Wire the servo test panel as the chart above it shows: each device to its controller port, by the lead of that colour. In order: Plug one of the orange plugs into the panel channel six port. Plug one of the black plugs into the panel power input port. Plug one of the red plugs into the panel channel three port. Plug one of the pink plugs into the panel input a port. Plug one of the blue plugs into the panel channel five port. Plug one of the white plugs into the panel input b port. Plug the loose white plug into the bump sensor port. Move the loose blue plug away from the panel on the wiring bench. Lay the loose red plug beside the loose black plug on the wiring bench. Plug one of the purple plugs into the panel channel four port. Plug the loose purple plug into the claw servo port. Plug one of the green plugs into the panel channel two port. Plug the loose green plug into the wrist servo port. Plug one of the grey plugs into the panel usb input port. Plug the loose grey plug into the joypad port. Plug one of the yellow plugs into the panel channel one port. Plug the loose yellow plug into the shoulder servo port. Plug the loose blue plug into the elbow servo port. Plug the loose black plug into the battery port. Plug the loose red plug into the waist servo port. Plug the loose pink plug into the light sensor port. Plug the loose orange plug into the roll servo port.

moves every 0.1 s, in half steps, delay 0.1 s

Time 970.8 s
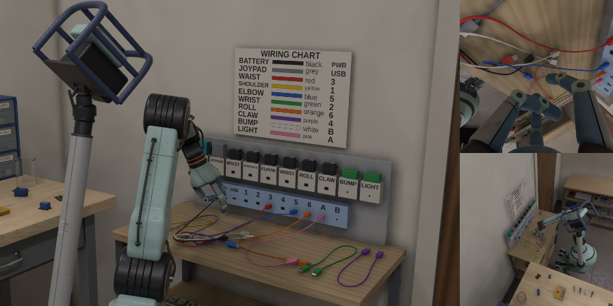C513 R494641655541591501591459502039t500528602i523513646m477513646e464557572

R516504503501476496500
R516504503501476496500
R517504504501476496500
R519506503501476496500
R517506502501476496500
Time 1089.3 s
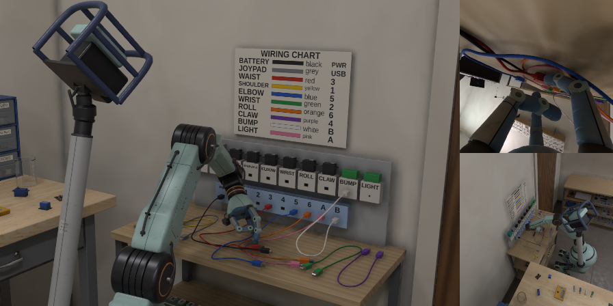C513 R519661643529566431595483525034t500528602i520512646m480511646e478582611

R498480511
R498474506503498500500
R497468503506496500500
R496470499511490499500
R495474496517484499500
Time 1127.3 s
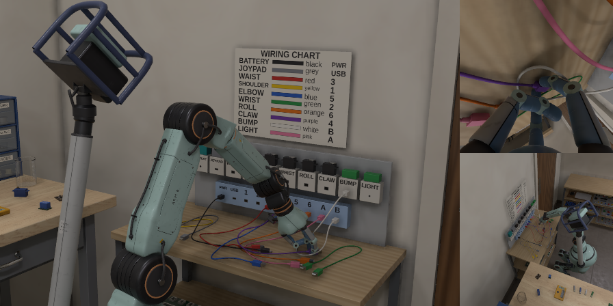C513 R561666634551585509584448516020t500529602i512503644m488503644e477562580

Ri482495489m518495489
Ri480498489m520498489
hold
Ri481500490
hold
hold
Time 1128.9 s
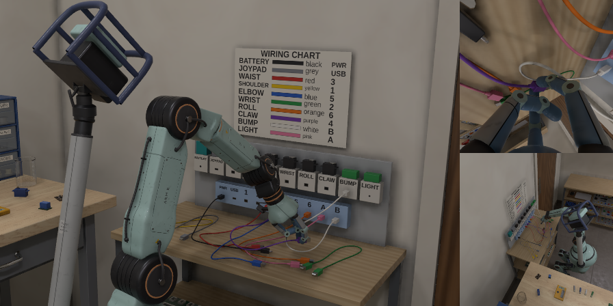C513 R552654631550585516581447525019t500529602i512502643m489502644e465556569

R477478493500484500500
R485486495500490500500
R493494496500494500500
hold
R500500500
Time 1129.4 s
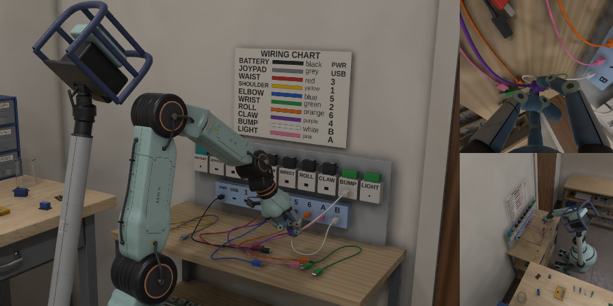C513 R547650629548585521578447534019t500529602i512502643m489502644e460555564

hold
hold
R502496504493496499500
R506490508485494495500
R510484516476490488500
R513480522468486483500
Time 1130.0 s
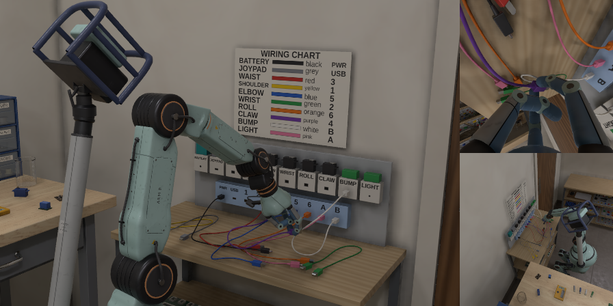C513 R548648630550585516575448541019t500529602i512502643m489502644e462555566

R517476526462486480500
R520474525460484476500
R519476527458482472500
R519476527460482470500
R519476527461482472500
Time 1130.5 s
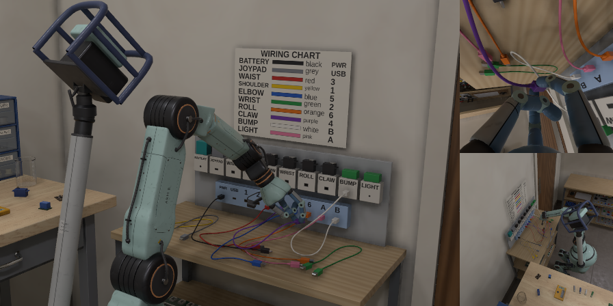C513 R552642636565576497558453567019t500529602i512502643m489502644e468558573

R517478526462484470500
R519478527463482466500
R520478525465482464500
R519478524466482463500
R519480524468482464500
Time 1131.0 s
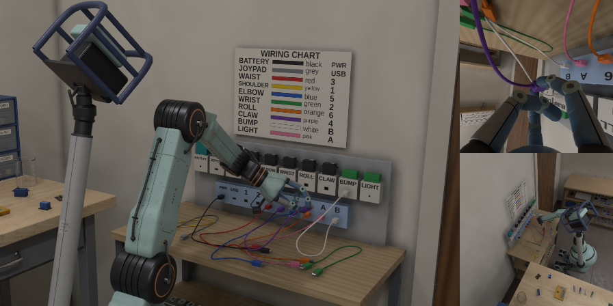C513 R559634644588546487530469590019t500529602i512502643m489502644e472563584

R519478524469482463500
R522478524470482461500
R522482524473482461500
R520486525476482463500
R522496530483488474500
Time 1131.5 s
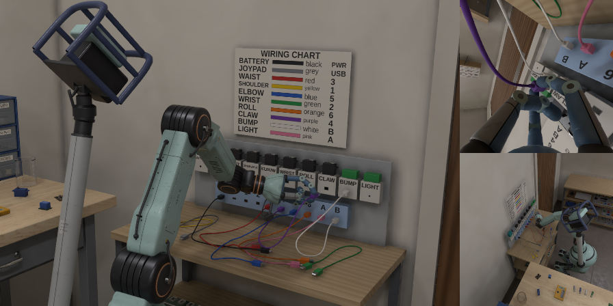C513 R565627651599510495506489599019t500529602i512502643m489502644e476567593

R522506530490494484500
R517510523497496492500
R511510515
R505504507
hold
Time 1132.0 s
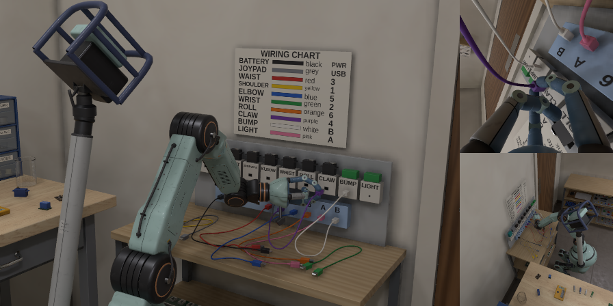C513 R569628657600499500500495600019t500529602i512502643m489502644e479572598

R500500500
hold
hold
hold
R506500508494496500500
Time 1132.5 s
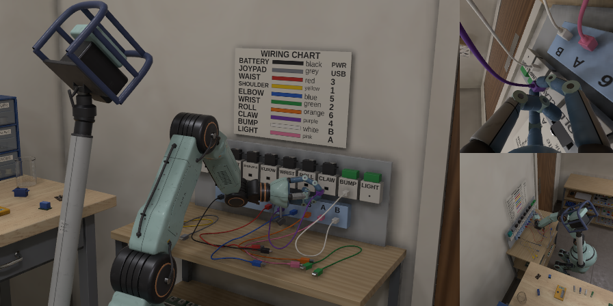C513 R569628658600499500500495600019t500529602i512502643m489502644e479572598

R513498516492494501500
R513498519492496501500
R511498518
R510500513499498502500
R508500512
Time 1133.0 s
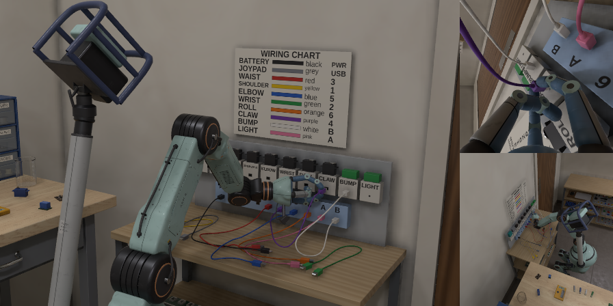C513 R572628662600500503497500600019t500529602i512502643m489502644e480573600

R508500512
R506500511
R505500507
hold
hold
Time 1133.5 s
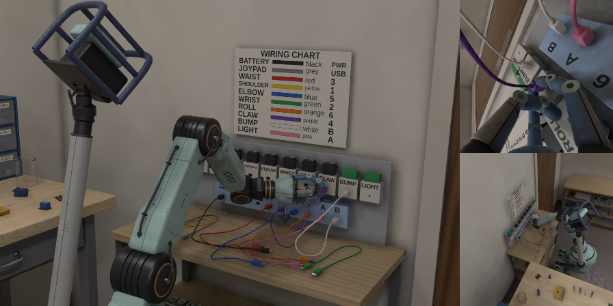C513 R573627664600500503497500600018t500529602i512500643m489500643e481574601

R505500504503500505500
R505500504503500508500
R505500504498500496500
R505502504490500484500
R503502505494500492500
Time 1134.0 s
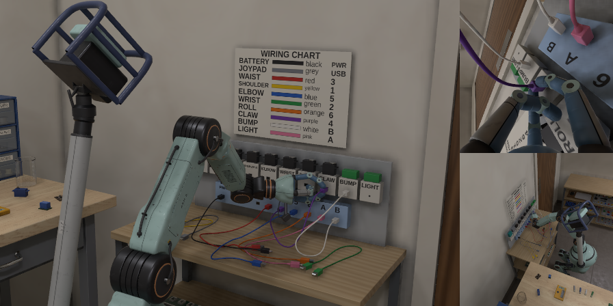C513 R574628664600498503497502600018t500529602i512500642m489500643e481575602

R502498504502498504500
R502498501505498507500
R501500498503500503500
hold
hold
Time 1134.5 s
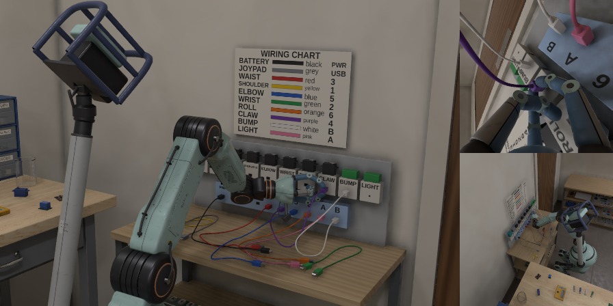C513 R574627664600500504496501600018t500529602i512500642m489500643e481574601

Rt500499499i500503498m500503498
Ri508505499m492505499
hold
Rt500500501i508505498m492504498
Ri509507501m491507501
Ri504506503m496506503
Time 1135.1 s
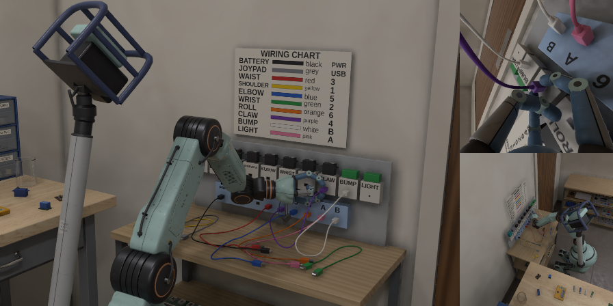C513 R574627664600500504496500600029t500528601i519506640m481505641e481574601

Ri499504504m500504504
Ri496501503m503502503
Ri497501503m503501503
hold
hold
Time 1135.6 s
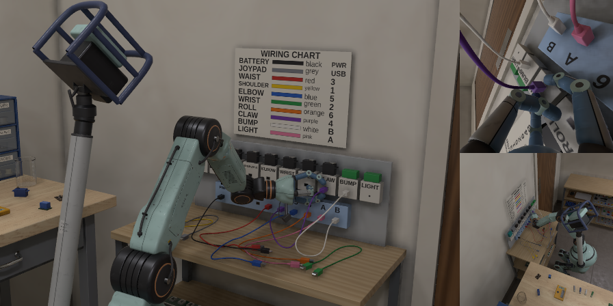C513 R574627664600500504496500600034t500528602i520511646m480511646e481574601

hold
R492500488
R486500477
R486498477506500508500
R489498482511502518500
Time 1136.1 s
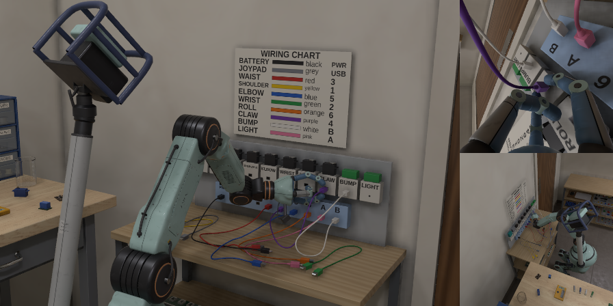C513 R572628661600501504496500600033t500528602i520512646m480511647e479572598

R495498488516502527500
R498496496521502537500
R500494497524502539500
R500496500524500539500
R501496498524500539500
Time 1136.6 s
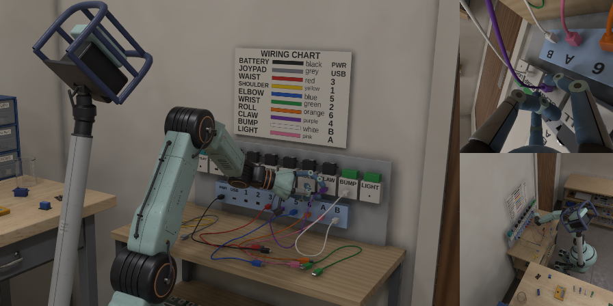C513 R571628659595530505501481598033t500528602i520512646m480511647e476565589

R501496498524500539500
R501496498524500539500
R501496498524502539500
R501496498524502539500
R503498497524500539500
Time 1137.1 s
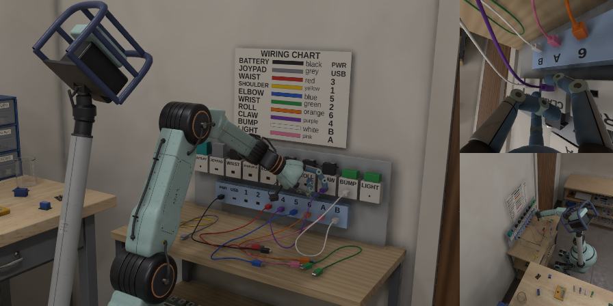C513 R570628659579560514512462592033t500528602i520512646m480511647e474562582

R503496497524500539500
R503496497524500539500
R501500498523500541500
R501500498524500542500
R503498500526500541500
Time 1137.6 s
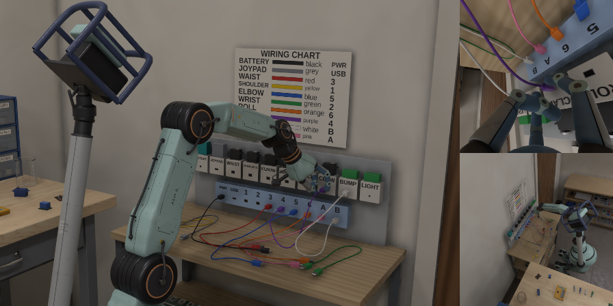C513 R570627658552580529529451582033t500528602i520512646m480511647e478562580

R504498498524500539500
R503500497522500535500
R501500498518500528500
R500500500510498516500
R500502500505498507500
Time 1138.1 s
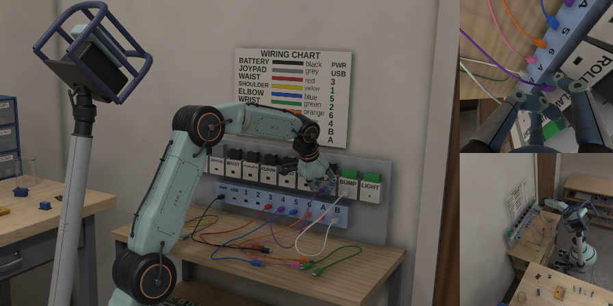C513 R571627658526585545546448572033t500528602i520512646m480511647e484565581

hold
R500500500
hold
hold
hold
hold
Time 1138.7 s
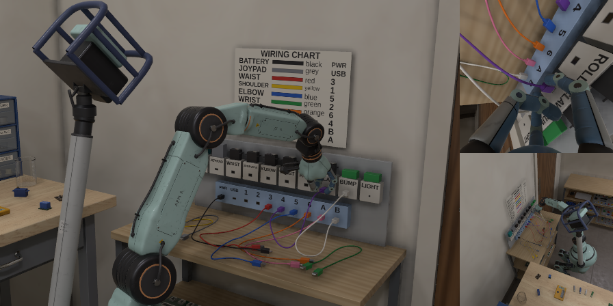C513 R570627658525585546546448572033t500528602i520512646m480511647e484565581

hold
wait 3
Ri491495500m509495500
Ri491495501
Ri491495500m509495500
hold
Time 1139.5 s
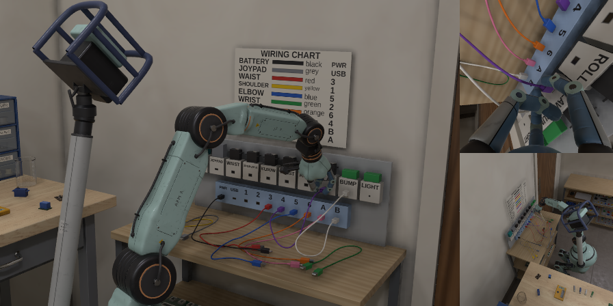C513 R570627658525585546546448572022t500528602i513507647m488507647e484565581

hold
hold
hold
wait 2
R506500502
R508500507
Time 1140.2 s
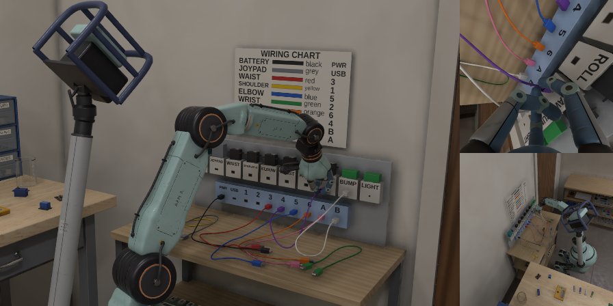C513 R570627659525585546546448572019t500528602i511506647m490506647e484565581

R509500508
R508498509i498500500m499502500
R511498512t500500499i498502500m499505501
R513498516t500500498i497506501m499510502
R513498519i496512502m499516503
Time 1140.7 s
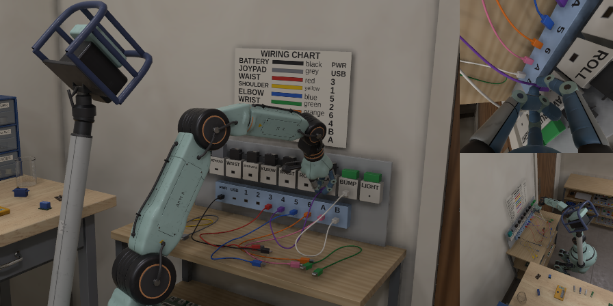C513 R572627660524585546546448572017t500528602i511500645m490500645e487566582

R511498520i498516503m497519504
R510500519i502518504m495521505
R510498516t500500501i501508501m501507502
R510502516t500500502i501514502m502513503
R507504514i502518503m502517504
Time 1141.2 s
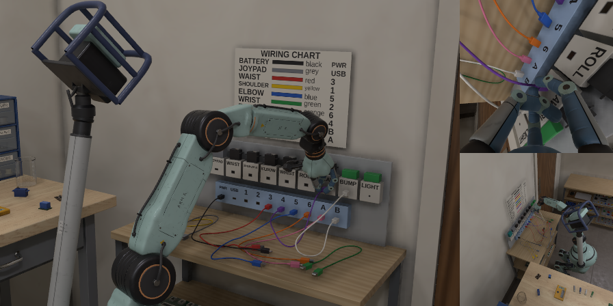C513 R573626662524586545546449572017t500528601i510498645m489498644e488568584

R499504502i505520505m499518505
R494500492i507522506m497519505
R489496488t500500498i505521505m495521505
R489492485
Ri492488496m501498498
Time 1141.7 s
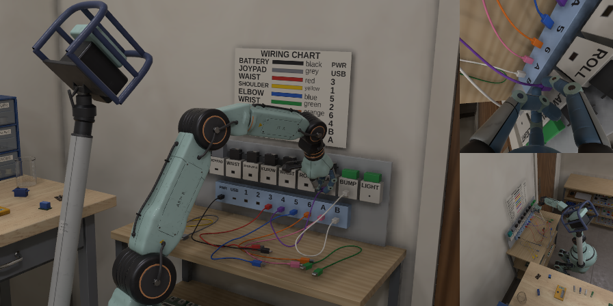C513 R571626659525585546546448572029t500528601i516519650m489510648e485565581

R498498499i493485496m502489496
Ri494486497m503487497
Rt500500501i498496499m501496499
Rt500500502i500499500
hold
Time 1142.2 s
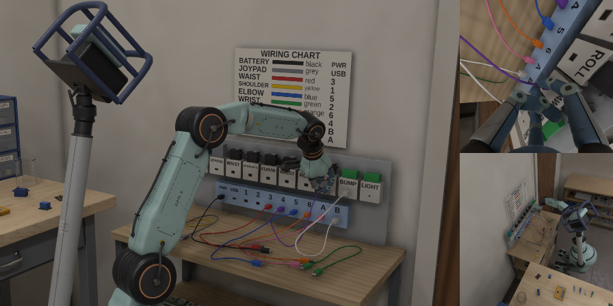C513 R571625658525585546546448572018t500528601i510506647m490505646e484565581

Ri508505499m492506499
Rm492506500
Rt500500498i508505499m491506500
Ri509505501m491505501
Rm494503501
hold
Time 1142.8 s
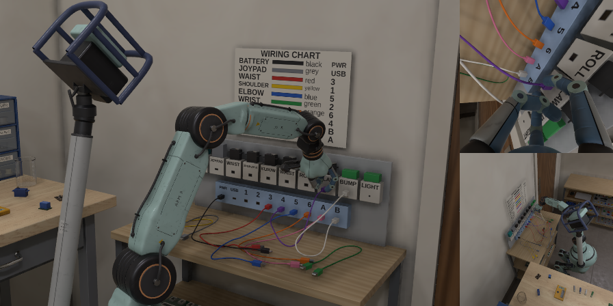C513 R571625658525585546546448572034t500528600i520512646m480512646e484565581

hold
Rt500500501
Rt500500502
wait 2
R495490490
R490480481499502502500
R484472470499508502500
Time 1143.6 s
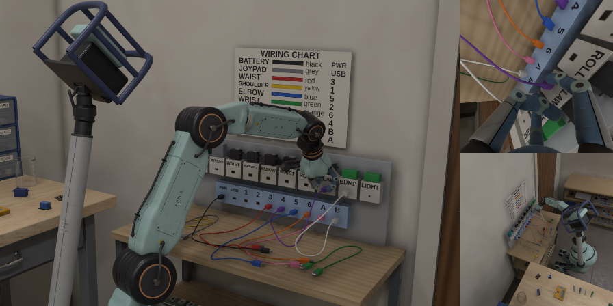C513 R570624657525585546546448572038t500528602i523513647m477513647e483564579

R477472462497514503500
R477482459495528503500
R480498459492540506500
R483510462491548508500
R486514461491552508500
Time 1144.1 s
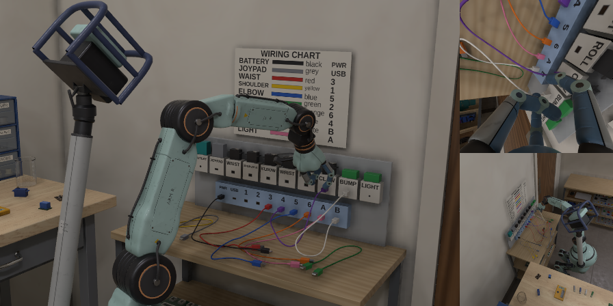C513 R565620646532588535565453560038t500528602i523513647m477513647e474559574

R487514463492554509500
R487516463494552510500
R487516463494552510500
R487516463495554512500
R489516464497554513500
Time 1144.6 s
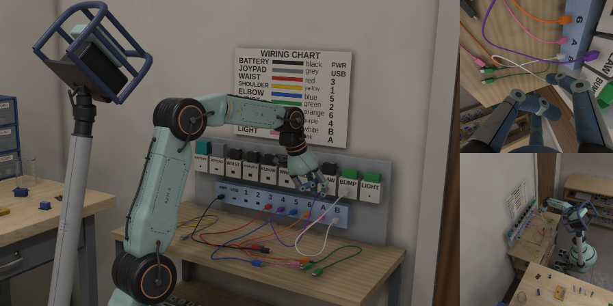C513 R562624635536593513590462523038t500528602i523513647m477513647e472559574

R489516464497554513500
R490516462497552513500
R490516462500552513500
R491516461501552511500
R493514462502552510500
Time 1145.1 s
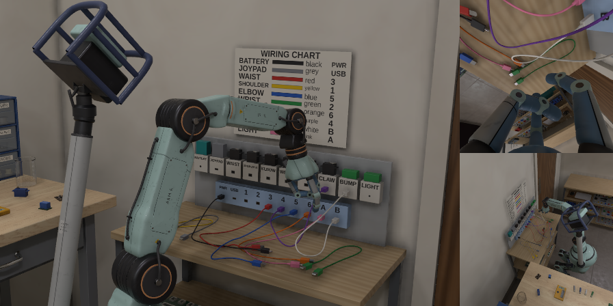C513 R559629624526596496593474476038t500528602i523513647m477513647e474560575

R495516466502552507500
R498516472500552503500
R503518479496554499500
R506518484493552496500
R509520487490552494500
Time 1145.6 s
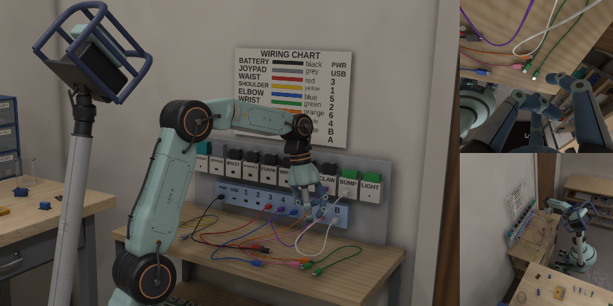C513 R558633615518597484571476433038t500528602i523513647m477513647e477561577

R509518487490552494500
R510518488490552494500
R512518486488552495500
R510518485487554497500
R512518484487552497500
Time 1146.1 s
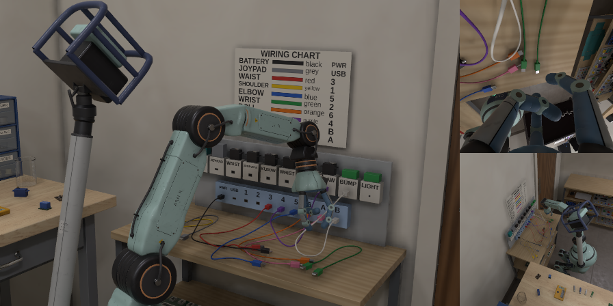C513 R561638611511594467529465411038t500528602i523513647m477513647e486566583

R513520485489552498500
R512520484489552501500
R512520484487552502500
R513518482487552502500
R514520481489550504500
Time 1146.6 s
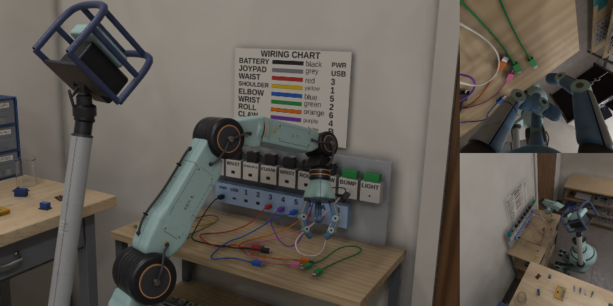C513 R564643606491589456483455412038t500528602i523513647m477513647e499575588

R513522482489548504500
R510530485492538503500
R506536490495526503500
R502530494497514503500
R500524497
